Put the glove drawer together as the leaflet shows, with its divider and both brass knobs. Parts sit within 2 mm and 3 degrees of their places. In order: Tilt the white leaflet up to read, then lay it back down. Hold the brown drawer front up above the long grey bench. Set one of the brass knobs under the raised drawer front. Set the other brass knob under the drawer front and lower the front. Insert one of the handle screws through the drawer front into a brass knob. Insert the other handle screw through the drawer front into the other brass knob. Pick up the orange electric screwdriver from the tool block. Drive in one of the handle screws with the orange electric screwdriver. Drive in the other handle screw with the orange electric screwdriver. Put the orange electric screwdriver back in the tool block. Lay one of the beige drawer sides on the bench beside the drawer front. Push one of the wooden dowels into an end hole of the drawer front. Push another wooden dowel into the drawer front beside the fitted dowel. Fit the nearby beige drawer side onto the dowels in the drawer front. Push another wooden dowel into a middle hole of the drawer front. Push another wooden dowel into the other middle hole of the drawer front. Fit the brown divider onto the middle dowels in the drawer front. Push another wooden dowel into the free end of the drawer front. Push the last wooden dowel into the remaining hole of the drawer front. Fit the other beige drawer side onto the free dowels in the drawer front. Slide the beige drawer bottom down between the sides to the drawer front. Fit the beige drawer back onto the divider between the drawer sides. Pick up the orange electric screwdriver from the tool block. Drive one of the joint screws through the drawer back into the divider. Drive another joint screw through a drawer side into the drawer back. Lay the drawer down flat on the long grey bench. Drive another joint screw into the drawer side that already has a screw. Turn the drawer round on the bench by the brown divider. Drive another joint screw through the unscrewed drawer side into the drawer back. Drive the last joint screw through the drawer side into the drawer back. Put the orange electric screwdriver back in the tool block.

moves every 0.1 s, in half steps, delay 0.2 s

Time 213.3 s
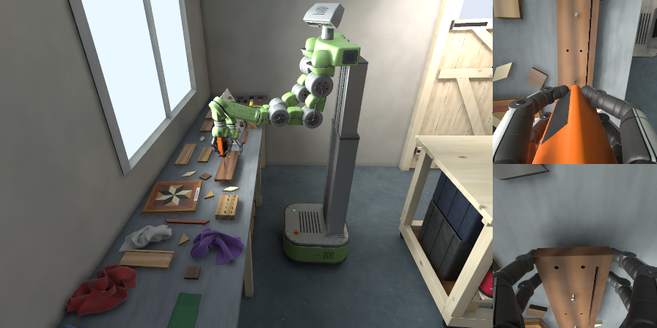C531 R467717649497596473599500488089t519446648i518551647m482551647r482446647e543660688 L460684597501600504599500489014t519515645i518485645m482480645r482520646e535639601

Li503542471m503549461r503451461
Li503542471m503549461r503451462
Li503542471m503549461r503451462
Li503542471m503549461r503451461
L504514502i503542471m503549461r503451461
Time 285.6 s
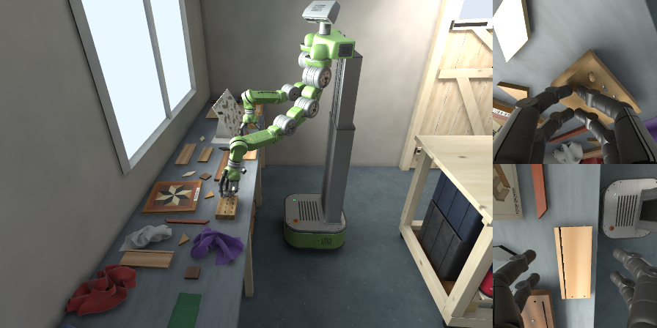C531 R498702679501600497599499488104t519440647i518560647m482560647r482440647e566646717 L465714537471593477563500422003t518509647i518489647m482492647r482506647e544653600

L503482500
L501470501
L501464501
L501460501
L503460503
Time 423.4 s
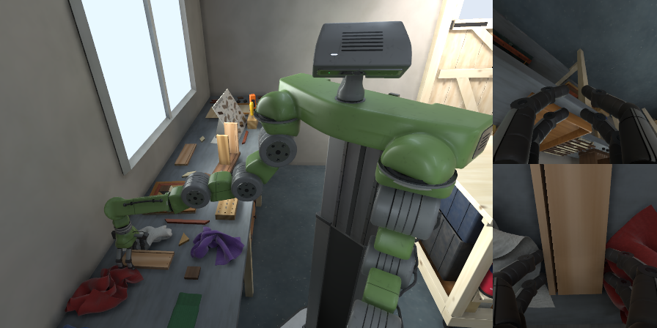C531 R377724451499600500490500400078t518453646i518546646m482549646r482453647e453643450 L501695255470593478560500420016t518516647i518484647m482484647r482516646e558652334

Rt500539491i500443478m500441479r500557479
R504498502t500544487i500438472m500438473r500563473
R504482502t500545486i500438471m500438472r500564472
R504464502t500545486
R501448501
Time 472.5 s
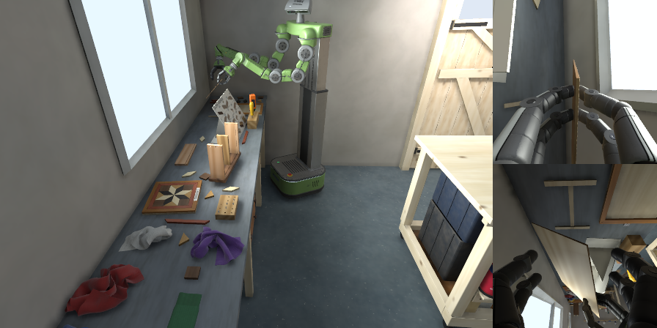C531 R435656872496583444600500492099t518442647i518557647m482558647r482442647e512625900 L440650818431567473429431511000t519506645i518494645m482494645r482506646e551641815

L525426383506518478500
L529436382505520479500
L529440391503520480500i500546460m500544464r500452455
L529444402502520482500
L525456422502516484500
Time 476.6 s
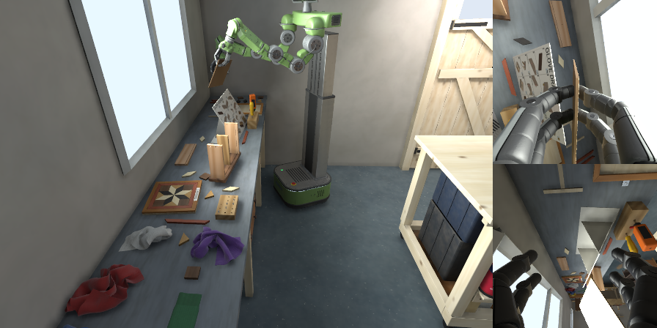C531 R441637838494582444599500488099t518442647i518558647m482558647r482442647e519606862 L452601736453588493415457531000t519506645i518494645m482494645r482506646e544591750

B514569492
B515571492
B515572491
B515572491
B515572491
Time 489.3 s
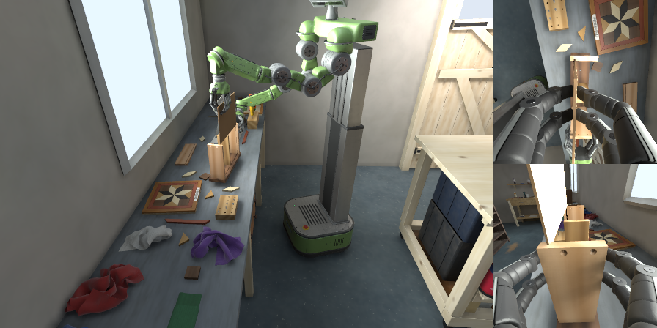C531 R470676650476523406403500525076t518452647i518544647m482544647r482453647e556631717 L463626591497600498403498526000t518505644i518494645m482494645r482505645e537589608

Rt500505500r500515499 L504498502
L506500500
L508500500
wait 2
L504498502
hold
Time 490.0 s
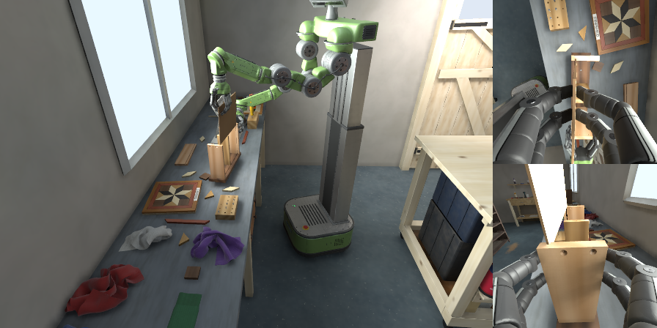C531 R470676650476523406403500525076t518452647i518544647m482544647r482453647e556631717 L464627591497600498403498526000t518505644i518494645m482494645r482505645e537590608

hold
L506496500
hold
L507496502
hold
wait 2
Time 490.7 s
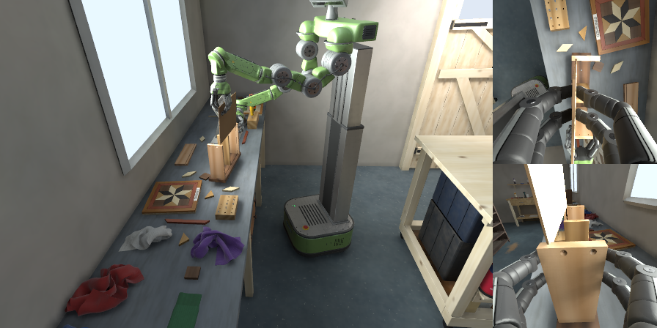C531 R470676650476523406403500525076t518452647i518544647m482544647r482453647e556631717 L464627591497600498403498526000t518505644i518494645m482494645r482505645e538590608

L504500502
L504502502
L504502502
L504502502
L504504502
L504506502
hold
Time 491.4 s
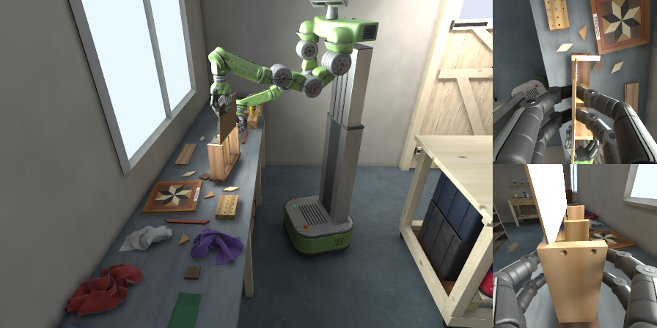C531 R470676650476523406403500525076t518452647i518544647m482544647r482453647e556631717 L464627591497600498403498526000t518505644i518494645m482494645r482505645e538590608

hold
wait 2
L504500499
L504496499
L503494497t501467474i500545465r500452447
hold
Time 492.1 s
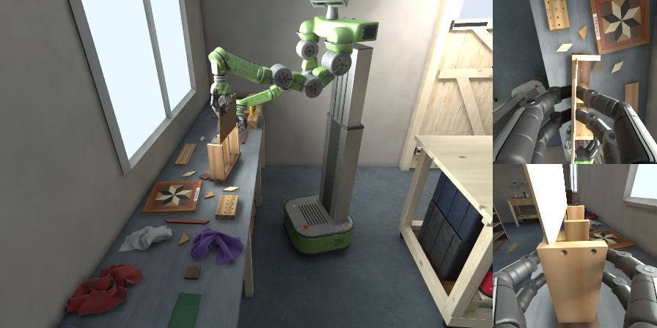C531 R470676650476523406403500525076t518452647i518544647m482544647r482453647e556631717 L464627591497600497403498526000t518505644i518494645m482493645r482505645e538590608

L504494502
Ri500489499m500489499r500514499
hold
hold
hold
hold
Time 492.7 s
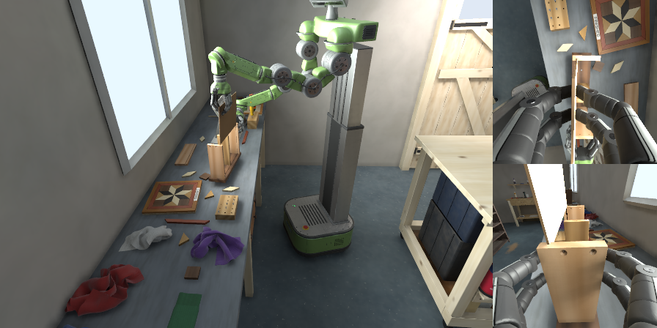C531 R470676650476523406403500525076t518452647i518544646m482544647r482453647e556631717 L464627591497600498403498526000t519505644i518493646m482494645r482505645e538589608

L506496500
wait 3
L503500503
L503502503
L504502502
L504502502
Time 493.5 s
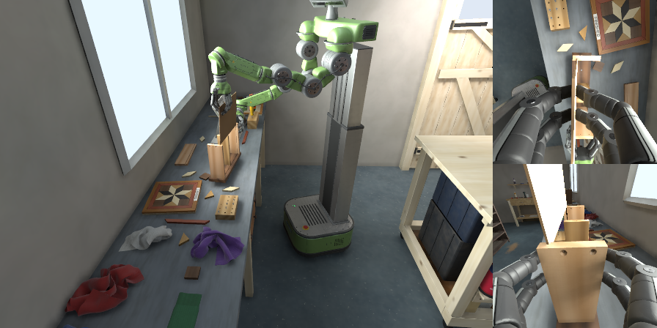C531 R470676650476523406403500525076t518452647i518544646m482544647r482453647e556631717 L464627591497600498403498526000t519505644i518493646m482494645r482505645e538590608

L504502502
L504504502
hold
hold
L503502500
L503500500
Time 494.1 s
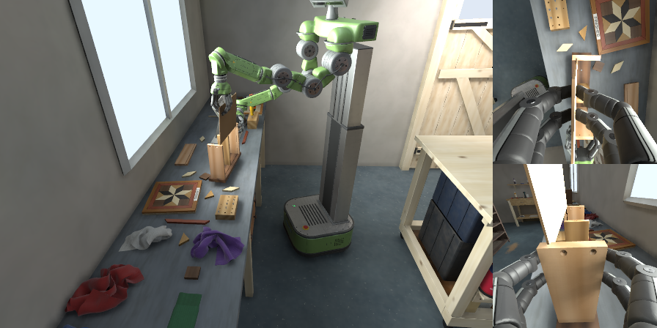C531 R470676650476523406403500525076t518452647i518544646m482544647r482453647e556631717 L465627591497600497403498526000t519505644i518493646m482494645r482505645e538590608

L504496499
L504492499t499467474i500546464r500452446
hold
hold
L504496502
hold
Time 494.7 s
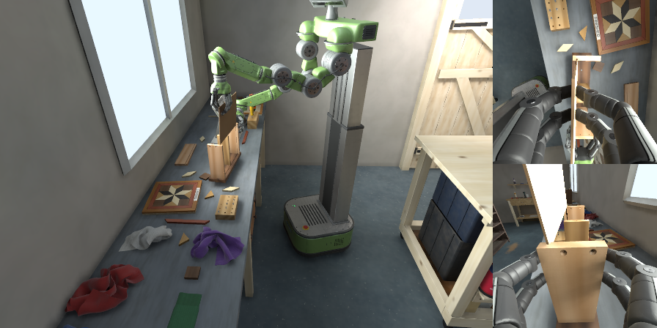C531 R470676650476523406403500525076t518452647i518544646m482544646r482453647e556631717 L464627591497600498403498526000t518505644i518493646m482493645r482505645e538589608

hold
L506498500
hold
L507498502
hold
Rt500504500i500490499m500490499
hold
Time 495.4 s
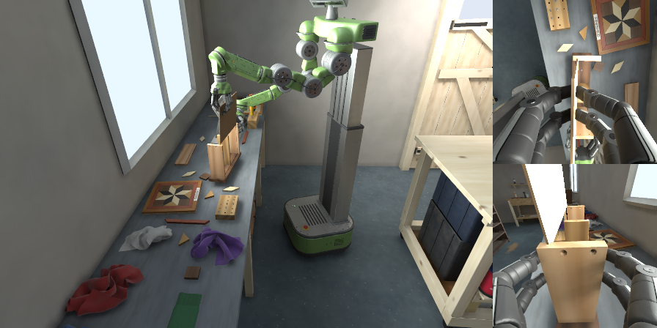C531 R470676650476523406403500525076t518452647i518544646m482544646r482453647e556631717 L465627590497600498403498526000t518505644i518493646m482493645r482505645e538590608

hold
L506498500
hold
L507500502
L506498500
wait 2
L507498502
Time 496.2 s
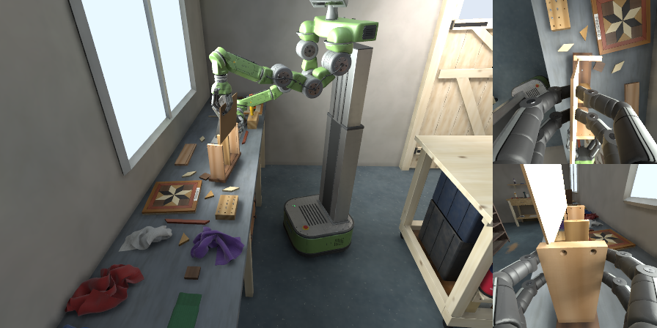C531 R470676650476523406403500525076t518452647i518544646m482544646r482453647e556631717 L465627590497600498403498526000t518505644i518493646m482493645r482505645e539590608

hold
L507498502
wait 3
L504500502
hold
L504502502
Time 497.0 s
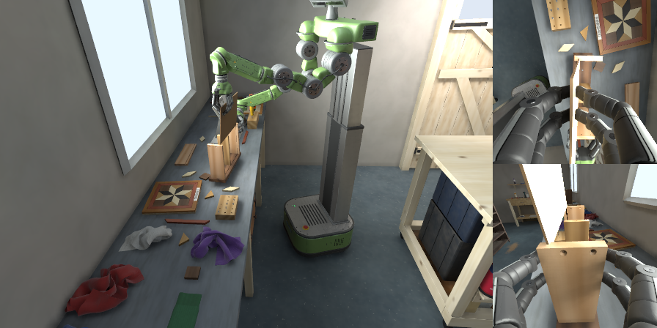C531 R470676650476523406403500525076t518452647i518544646m482544646r482453647e556631717 L466627590497600498403498526000t518505644i518493646m482493645r482505645e539590608

L504502502
L504504502
L504506502
hold
hold
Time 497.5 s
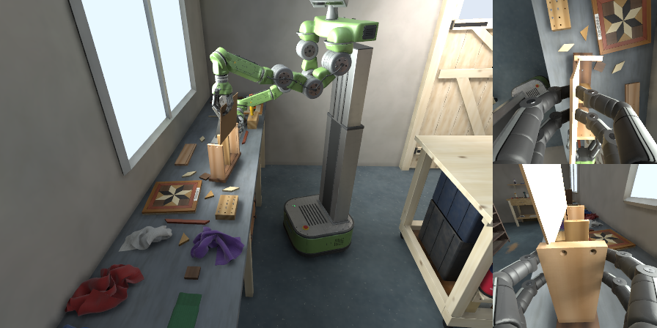C531 R470676650476523406403500525076t518452647i518543646m482544646r482453647e556631717 L466627590497600497403498526000t518505644i518493646m482493645r482505645e539591608

hold
L503502500
L503500500
L501496499
L503494497t500468475i500546463m500543467
Rt500505500 L504494499
hold
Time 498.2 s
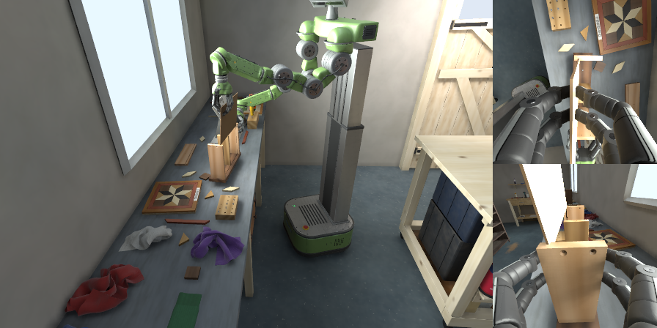C531 R470676650476523406403500525076t518452647i518543646m482544646r482453646e556631717 L466627590497600497403498526000t518505644i518493646m482493645r482505645e539590608

hold
Ri500490500 L507496502
Rm500490500 L508496500
hold
hold
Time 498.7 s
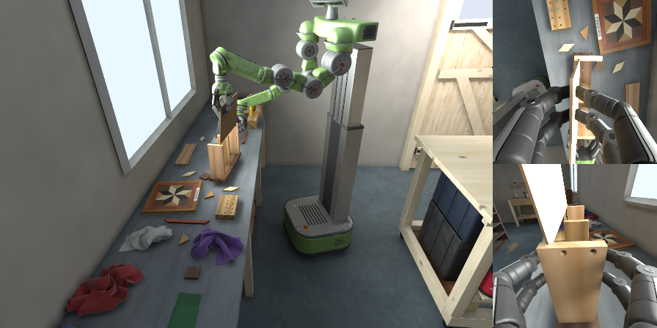C531 R470676650476523406403500525076t518452647i518543646m482544646r482453646e556631717 L466627590497600498403498526000t518505644i518493646m482493645r482505645e539590608

Ri500489499m500488499r500515499 L504496502
Rt500505500i500488499r500516499
Rt500506500
Rr500515499
Rt500505500i500489499m500489499r500514499 L506498500
Ri500490499 L507500502
Rt500504500m500490499 L508500500
hold
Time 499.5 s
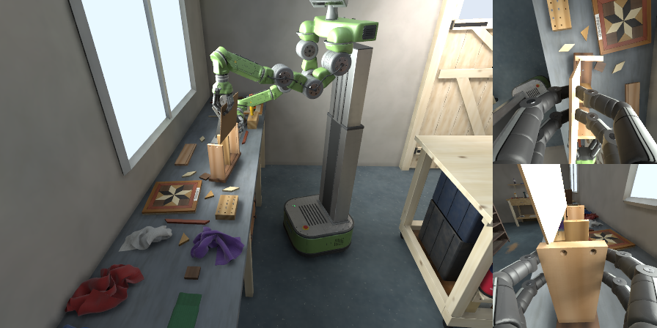C531 R470676650476523406403500525076t518452647i518544647m482544647r482453646e556631717 L467627590497600498403498526000t518505644i518493646m482493645r482505645e540590608

hold
hold
L504498502
L506498500
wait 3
L506500503
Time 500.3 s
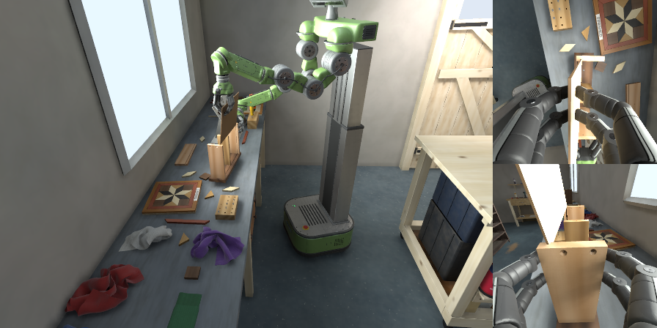C531 R470676650476523406403500525076t518452647i518544646m482544646r482453646e556631717 L467627590497600498403498526000t518505644i518493646m482493645r482505645e540591608

L506502503
L504502502
L503502503
L503502503
L504502502
L504502502
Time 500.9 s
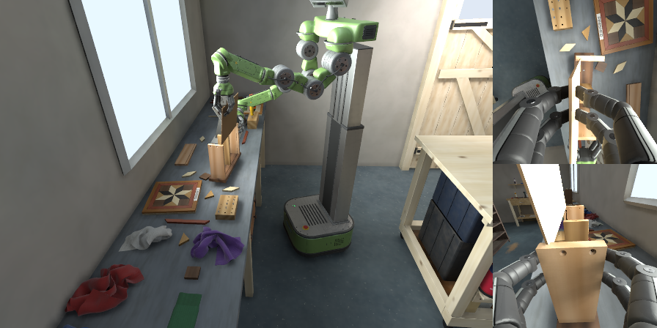C531 R470676650476523406403500525076t518451647i518543646m482544646r482452646e556631717 L468628590497600498403498525000t518505644i518493646m482493645r482505645e540591608

hold
Ri500492500m500491500r500513500 Lt500468476i500547462
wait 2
Rt500506500i500489499m500489499r500516499 L497502503500502497500
Ri500488499m500488499r500517499 L491506503499502493500
L487508504499500490500
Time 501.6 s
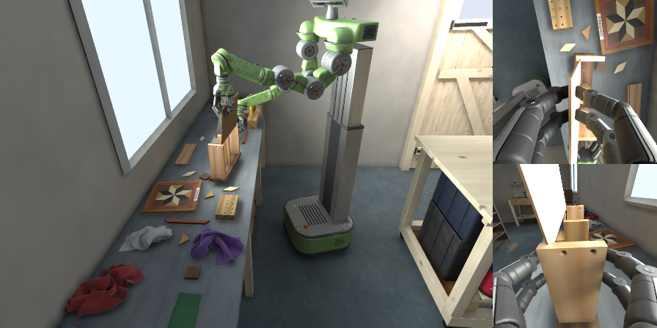C531 R470676650476523406403500524076t518451647i518543647m482544647r482452646e556631717 L468628590497600498403498525000t519505644i518493646m482493645r482505645e541592608

Ri500489499r500515499 L489508505499500490500
Rt500505500i500490499m500490499r500514499 L490508504500502492500
Ri500491500m500491500r500513500 L491506503500502492500
Rt500504500 L497502500
Ri500492500
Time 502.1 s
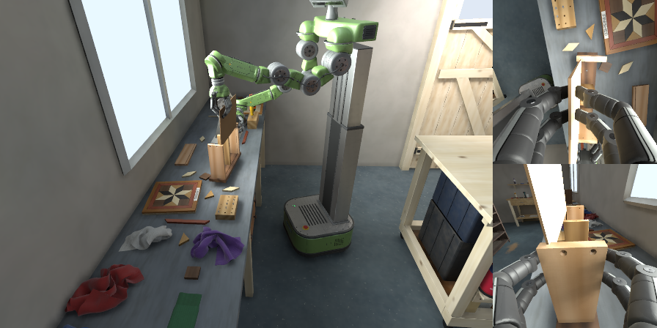C531 R470676650476523406403500525076t518452647i518543646m482544646r482452646e556631717 L464631590506600497403506525000t519505644i518493646m482493645r482505645e535587608

Ri500490499m500490499r500514499 L504498502
Rt500506500i500488499m500488499r500516499
Rm500487499r500517499
Rm500488499r500515499 L504500502
Rt500505500i500489499m500489499 L501520499
Rt500504500i500490499m500490499r500514499 L502542496501500499500
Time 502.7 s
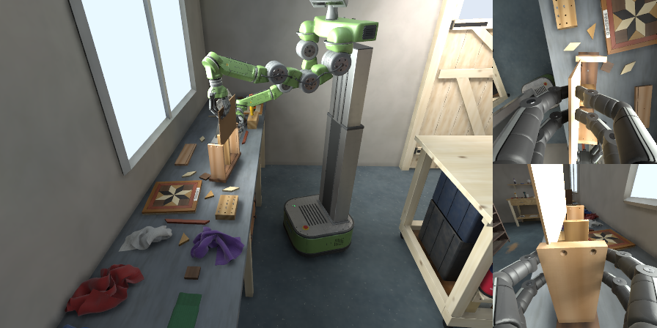C531 R470676650476523406403500525076t518452647i518544647m482544647r482453646e556631717 L463631590508600497404508525000t519505644i518493646m482493645r482505645e533586607

Ri500491500r500513500 L503560497
Rm500491500 L503568500
L504574502
Ri500490499r500515499 L504574502
Rt500506500i500488499m500488499r500516499 L504574502
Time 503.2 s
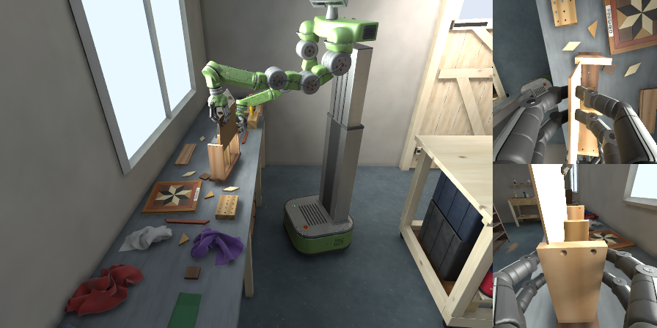C531 R470676650476523406403500525076t518452647i518544647m482544647r482452646e556631717 L463643589509600497404509525000t519505644i518493646m482493645r482505645e532594607

Ri500487499m500487499r500517499 L503574500
Ri500488499r500516499 L503574500i500547461r500452447
Rm500488499r500515499 L504572502
Rt500505500i500489499m500489499 L504566502
Ri500490499m500490499r500514499 L504558502
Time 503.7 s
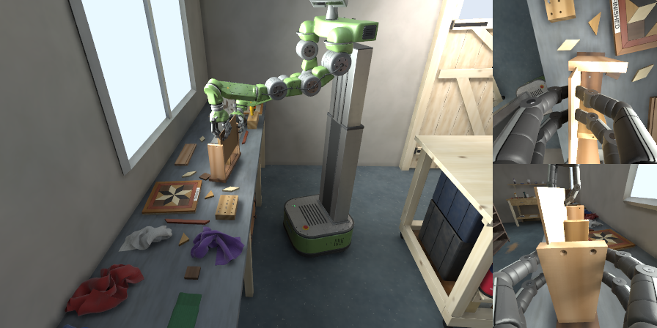C531 R470676650476523406403500525076t518452647i518543647m482544647r482453646e556631717 L463663589509600497404509525000t519505644i518493646m482493645r482505645e533607607

Rt500504500i500491499 L503538500500502500500
L504522502
Rm500491500r500513500 L504514502
L504512502
L504506502
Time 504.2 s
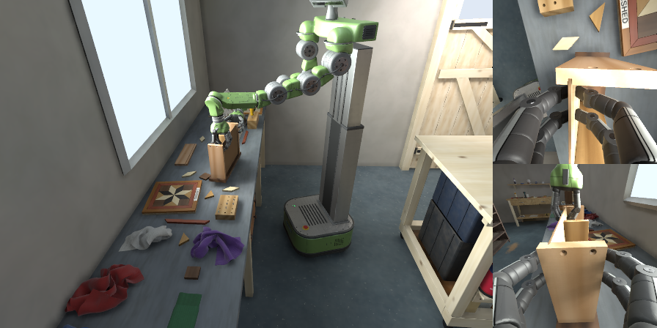C531 R470676650476523406403500525076t518452647i518543646m482544647r482452646e556631717 L462676589509600497404510525000t519505644i518493646m482493645r482505645e533611607

Rt500505500m500490499r500515499
Rt500506500i500489499m500489499r500516499
Rm500488499r500517499 Lt500469477i500547460m500544466
Rt500504501i500492500m500491500r500512500 L506502500500500500500t500475484i500539473m500535477r500458463
Rt500501500i500497500m500497500r500504500 Lt500491495i500515493m500514494r500483490
Rt500499500i500501500m500501500r500499500 Lt500501500i500500501m500500501r500500501
Rt500499500i500501500m500501500r500499500 Li500499500m500499500r500501500
Rt500498500i500502500m500502500r500498500 L504502502t500501500i500499500m500499500
Rt500498500i500503500m500503500r500498500 Lt500502500i500499499m500499499r500501499
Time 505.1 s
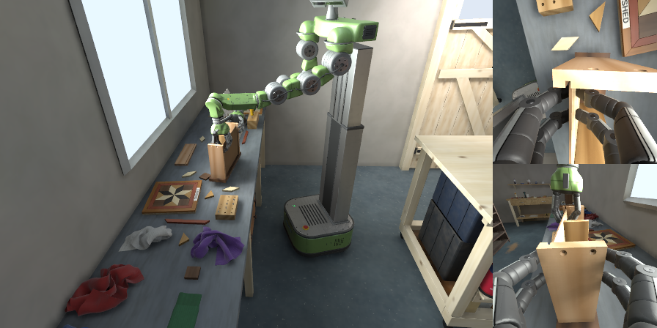C531 R470676650476523406403500525078t518450647i518544647m482545647r482451646e556631717 L462678589509600497404509525000t519507645i518492647m482493646r482507646e533612607

Rt500495500i500507500m500507500r500495500 Lt500506500i500494499m500494499r500506499
Rt500490500i500513500m500513500r500490500 Lt500509501i500491499m500492500r500509500
Rt500493500r500492500 Lt500507501i500493500
Rr500496500
Lt500501501i500499501r500502501
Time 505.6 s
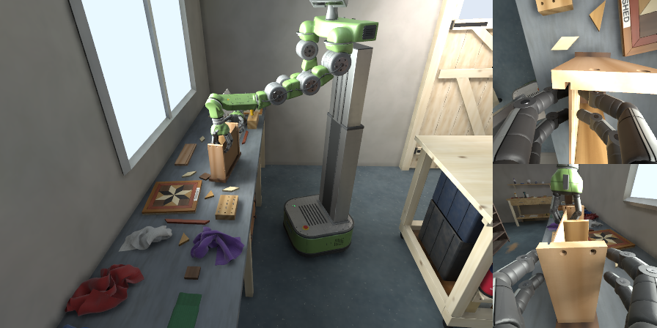C531 R470676650476523406403500525092t518444647i518552647m482552647r482445647e556631717 L462679589509600497404510526011t519513645i518486646m482487646r482512645e533612607

hold
hold
hold
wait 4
R504498504 L506496500
R509494519e505508506 L506482500
